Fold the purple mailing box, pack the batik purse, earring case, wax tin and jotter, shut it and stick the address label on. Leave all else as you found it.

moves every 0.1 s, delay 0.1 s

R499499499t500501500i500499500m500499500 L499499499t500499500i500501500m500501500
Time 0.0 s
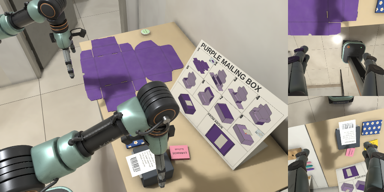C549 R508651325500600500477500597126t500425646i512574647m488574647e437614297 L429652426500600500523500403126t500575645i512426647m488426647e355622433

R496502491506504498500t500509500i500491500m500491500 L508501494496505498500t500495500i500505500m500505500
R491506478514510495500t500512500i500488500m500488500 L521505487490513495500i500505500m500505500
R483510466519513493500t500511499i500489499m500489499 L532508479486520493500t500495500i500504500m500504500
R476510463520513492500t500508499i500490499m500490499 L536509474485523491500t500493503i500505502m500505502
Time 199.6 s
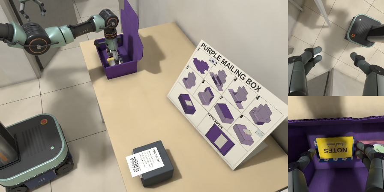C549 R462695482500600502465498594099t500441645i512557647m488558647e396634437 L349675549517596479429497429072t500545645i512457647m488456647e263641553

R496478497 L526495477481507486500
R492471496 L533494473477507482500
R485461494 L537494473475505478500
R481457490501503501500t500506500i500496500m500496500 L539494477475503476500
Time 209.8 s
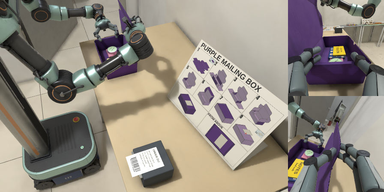C549 R486642475482519597572435526000t500494645i512513648m488506646e426654392 L452686516535510407407511466072t500545646i512456647m488455647e364658537

R494516497512500468500
R495518497511500467500i500481492 Lt500501499
R496519497511500467500
R497518498511500467500 Lm500503500
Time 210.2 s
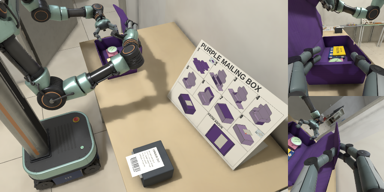C549 R482647474489508599530405511000t500495645i512511647m488508647e417657389 L452686516535510407407511466072t500545645i512456647m488455647e364658537

R499517498511500469500 Lt500502500
R501517499511500469500
R503516500511500470500
R503516500511500470500 Lt500502501
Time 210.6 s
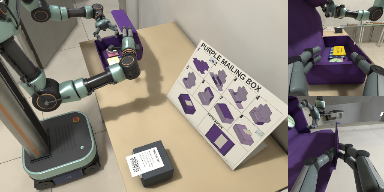C549 R482652474490497599492400497000t500494645i512511647m488508647e414659389 L452686516536510407407511465072t500545645i512456647m488456646e364658537

R504515500510500472500t500512494m500488495
R505513501510501474500
R506512501509501474500
R506511501508500478500
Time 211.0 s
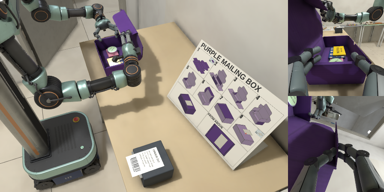C549 R483656474488487598455412483000t500494645i512510647m488508647e415659393 L452686516535510407407511466073t500545646i512456647m488456646e364658537

R503503500500500497500
R499495499493500518500
R496490497488500530500
R496488497487500533500t500509496i500488495m500491497
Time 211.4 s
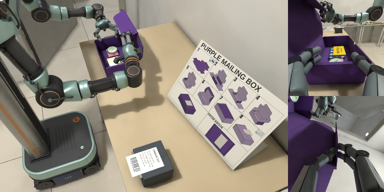C549 R483654474489493599473404490000t500494645i512510647m488508647e415659391 L453686516535510407407511466073t500546646i512456647m488456646e364658537

R498488498488500532500t500503499i500496499m500497499
R501488499488500532500t500499500i500501500m500501500
R502488500489500530500t500498500i500502500m500502500
R503488498489500528500t500497499i500503499m500503499
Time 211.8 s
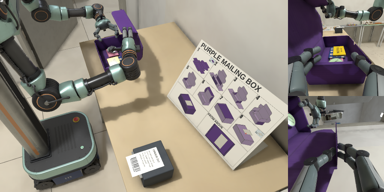C549 R483650473490503599511401504002t500492645i512512647m488510647e415658388 L453686516535510407407511466073t500546646i512456647m488456646e364658537

R507492486492500520500t500496499i500504499m500504499
R513496472496500512500t500487500i500512499m500511499
R517497461497500510500t500481501i500519500m500516500
R520497459495501514500t500495500i500504500m500503500 Lm500501501
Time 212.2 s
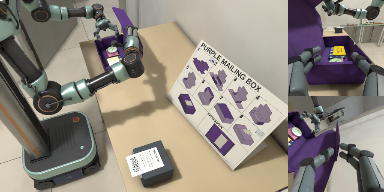C549 R488647461489510599536408514030t500477646i512526647m488522646e420654379 L453686516535510407407510466073t500546646i512456647m488456646e364658537

R528503471490504527500t500493500i500505500m500506500 Lt500501500
R536512485484507541500t500488500i500510500m500512500 Lt500501500
R540516495481509547500t500480500i500518500m500519500 Lt500501500
R540517496480509548500t500485500i500513500 Lt500501500
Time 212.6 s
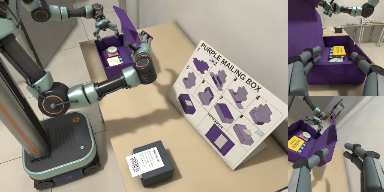C549 R500652455488523597575438524050t500466646i512534647m488532647e431648379 L453686516535510407407511466073t500546645i512456647m488455647e364658537

R538517495481509546500m500509500 Lm500502500
R535516495482508543500
R529523499486506532500
R519538508493503516500
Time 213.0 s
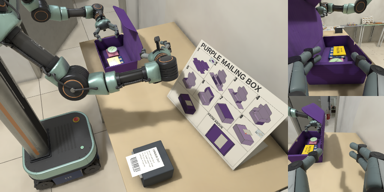C549 R514659453480536591597496523065t500458645i512541647m488541647e447639390 L453686516536510407407511465073t500546645i512456647m488456647e363658537

R504543518 Lt500500501
R491531525
R478514520
R466503504499501499500 Lt500499500m500502499
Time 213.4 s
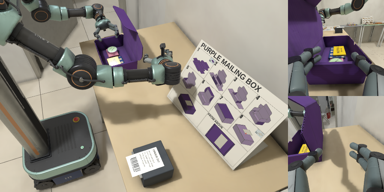C549 R510672462480537591598500522065t500458645i512541647m488541647e446641397 L453686516535510407407510466073t500546646i512456647m488456647e363658537

R461498492
R465495491
R471493497 Lm500501500
R475493503t500496500
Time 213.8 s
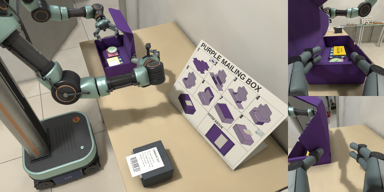C549 R498670459481538591598499521062t500461645i512541647m488541647e432650388 L453686516535510407406510466072t500545645i512456647m488456646e364658537

R478494509
R482495514t500494500
R489496518
R496498521t500495501
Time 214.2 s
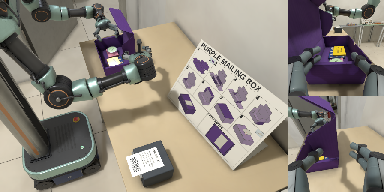C549 R490668464481538590598500521065t500459645i512541647m488541647e426654388 L453686516535510407406511466072t500545645i512456647m488456646e364658537

R499498524t500504501i500495500m500495500
R500499522t500505500 Lm500501501
R500499519t500512500i500488500m500488500
R500499517t500501500i500499500m500499500
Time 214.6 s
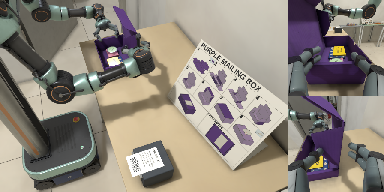C549 R490668472480538591598500522055t500463646i512535647m488535647e426654396 L453686516535510407406511466072t500545645i512456647m488455647e364658537

R504499504t500499500
R513499479t500496500i500505500m500505500 Lt500501501m500502500
R518500460t500496500i500505500m500505500
R516501459t500493500i500508500m500508500
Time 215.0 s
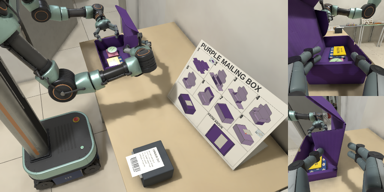C549 R494667466480538591598500521060t500461646i512537647m488537647e430652392 L453686516535510407407511466073t500546646i512456647m488456647e364658537

R511503468
R509503472
R508502477
R505501486
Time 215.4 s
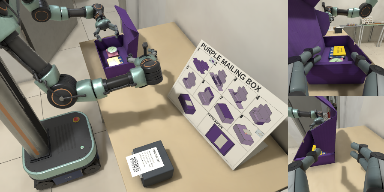C549 R498668454480538591598500521072t500455646i512543647m488543647e432649384 L453686516535510407406511466073t500546646i512456647m488456647e364658537

hold
Lt500500499
hold
Lm500502499
hold
R501501502 Lt500500501
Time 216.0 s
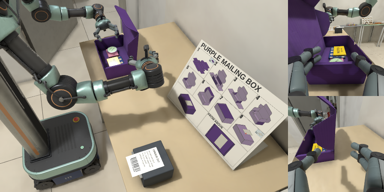C549 R498668453480538591598500521072t500455646i512544647m488544647e432649383 L453686516535510407407511466072t500545645i512456647m488456646e364658537

Lm500501500
hold
hold
R481507495504497499500t500503500i500497500m500497500 L497507498t500503500i500497500m500498500
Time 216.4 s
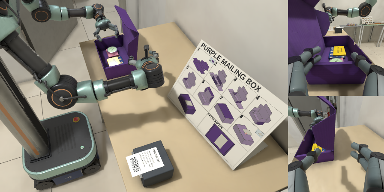C549 R498669454480538591598500521072t500455646i512544647m488544647e432649384 L453686516535510407406511466072t500545645i512456647m488456646e364658537

R461514489507495498500t500505500i500495500m500495500 L496504499500499501500t500505500i500496500m500497500
R450519486509494498500 L495501498m500497500
R449517486509493498500t500501500i500499500m500499500 L494498498t500505501m500497501
R449517487510493498500t500505500i500496500m500496500 L494495499499500500500t500505500m500497500
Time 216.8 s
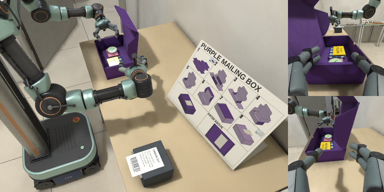C549 R481675449474528592596494529064t500459646i512540647m488540647e419653375 L452685515535511407406510466079t500548646i512453647m488452646e362659536

R452516491510494498500t500503500 L494492503499500501500t500496500i500504500m500505500
R465515508509496498500t500505500i500495500m500495500 L489490520503495505500i500505500m500505500
R479512528508497499500t500505500i500495500m500495500 L482489538506490508500i500505500m500505500
R486510540508498500500t500505500i500495500m500495500 L477488549508488510500t500497500i500504500m500504500
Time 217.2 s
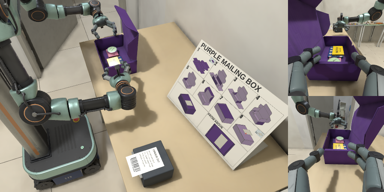C549 R466681451469517594594488533054t500464646i512535647m488535647e409657376 L448682523540517410408505460072t500545646i512457647m488456647e354658542

R487510540507499500500t500503499i500497499m500497499 L481487549507488510500i500502500
R492509526504499500500t500509498i500493499m500493499 L503487539506492507500t500501500m500501500
R497507509t500504500i500497500m500498500 L527489527504498503500t500494500i500505500m500505500
R501507500500500500500t500499501i500500501m500500501 L542489521503501502500t500498500i500501500m500501500
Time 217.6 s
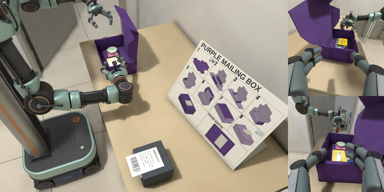C549 R463684463468511594593485534040t500471645i512529646m488529646e408660386 L448678540547529417413500451067t500543646i512460647m488459647e350652553

R502507499 L544490519503501502500t500494500i500504500m500504500
R500506501m500501500 L542489520504501502500t500501500i500498500m500498500
R499508501t500499500i500501500m500501500 L541489521504501502500m500498500
R499510501 L542489522504501502500
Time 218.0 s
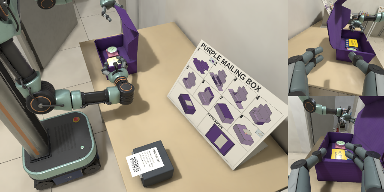C549 R463685463468510594593486533045t500469646i512531647m488530647e408660387 L466673548545534417412500453064t500541646i512460647m488460647e373647555

R500512500m500501500 L541491519504501502500
L536492511
Rt500498500 L527496499
Rm500502500 L516503483
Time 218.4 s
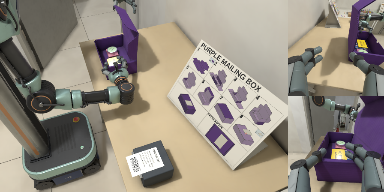C549 R463686464468510594593487534046t500468645i512531647m488530647e409660388 L480670553543537418411500454065t500542646i512459647m488459647e391636556

L507508472
L488507472
L471500478
Rm500503500 L466495483
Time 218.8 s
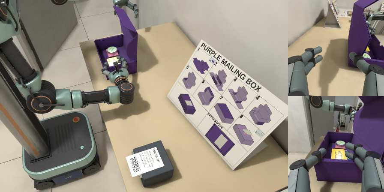C549 R463686464468511594593487534046t500467645i512531647m488530646e409660388 L476672542543538418412500453065t500541646i512459647m488459647e383645551

L472493484
Rt500499501 L480492482t500502500
L486493480t500504500
L493494479
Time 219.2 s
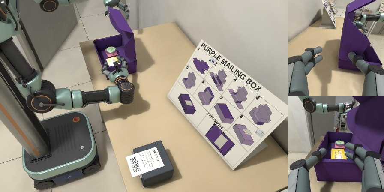C549 R463686464467511594593487534046t500468645i512531647m488530646e409660388 L467669536543538418412500453063t500539645i512459647m488459647e370652549

Rm500503501 L499496478t500505500
L507497480t500505500
L513498481t500499500i500503500m500503500
L516498483t500496500i500505500m500505500
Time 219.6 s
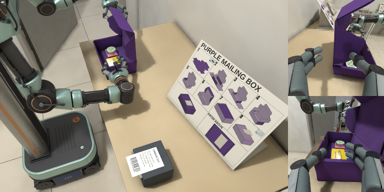C549 R463686464467511594593486534046t500468645i512531647m488531647e409660388 L468668527543538418411500454065t500542645i512460647m488459647e371654544

L515499484t500493500i500507500m500507500
Rm500502500 L513500485t500495500i500503500m500503500
L511499489i500502500m500502500
L502499509t500499500i500499500m500499500
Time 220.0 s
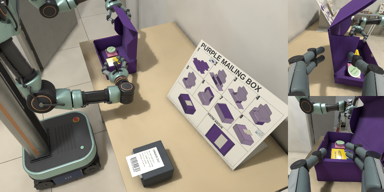C549 R463686464467511594593486534046t500468646i512531647m488531647e409660388 L473668522543538418411500454054t500536645i512465647m488465647e376654539

Rm500502499 L492499533t500502500
L487501543t500509500i500492500m500492500
Rt500498500 L487502537t500510500i500491500m500492500
L489503529t500507500i500493500m500493500
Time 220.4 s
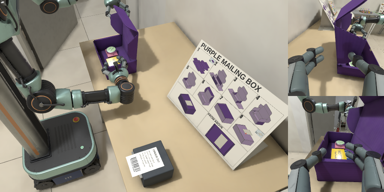C549 R463686464467511594593487534046t500468645i512531647m488531646e409660388 L469668535543538418411500453067t500543645i512459647m488459647e373651549

L490502527
L493502519
Rt500498501 L497501509
Rm500503501
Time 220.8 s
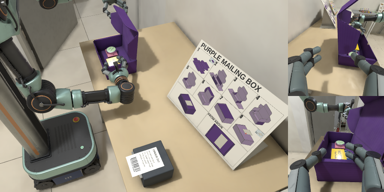C549 R463686464467511594593487534046t500468645i512531647m488531646e409660388 L465668543543537418412500453072t500545645i512456647m488456647e371649554

hold
Rm500503501
hold
Rm500503500 L502501500
L503502499
hold
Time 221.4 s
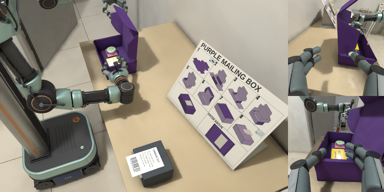C549 R463686464467511594593487534046t500468646i512531647m488531647e409660388 L466668543543538418412500453072t500545645i512456647m488456647e371649553

hold
hold
R499502498501500499500 L501500500
R499493494500499499500t500494501i500504500m500507500 L501499500501501499500t500495500i500504500m500504500
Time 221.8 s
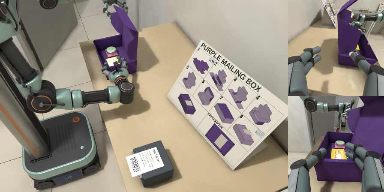C549 R463685464467511594593487535046t500468646i512531647m488532647e409660388 L466669543543538418412500453072t500545645i512456647m488456647e371649553

R502489486499500499500t500490500i500507500m500510500 L501494500506508491500i500505500m500505500
R504488478497500498500t500491500m500507500 L499488498512516483500t500495500i500505500m500505500
R505490472495501499500t500497500m500501500 L498484497515520478500t500495500i500505500m500505500
R507491471494501499500t500501500 L499485497516521478500t500495500i500505500m500505500
